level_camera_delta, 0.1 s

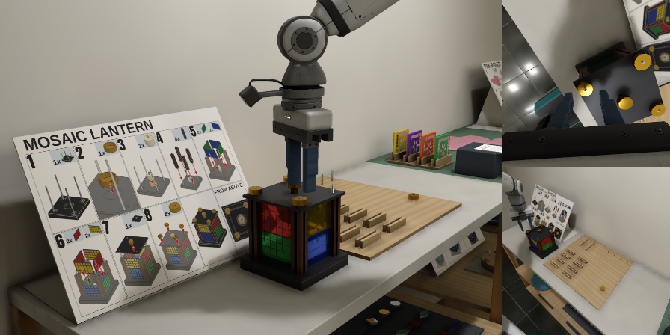R 76 244 871, 0 100 0, -43 0 90, 38. Camera 423, -1 24 97, 100 2 0

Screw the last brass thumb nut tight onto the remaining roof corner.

R520483519500484500500
